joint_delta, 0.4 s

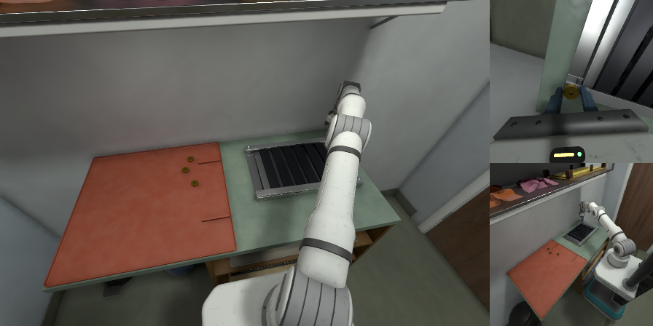R joints 33 71 35 0 75 -55, 697 -410 870, 0 0 -100, -38 92 0, 34. Torso joints 488. Base. Camera 3 135 1519, 67 -13 -73, -19 -98 0

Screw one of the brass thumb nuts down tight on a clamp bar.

R500501498500501500466 B500500500
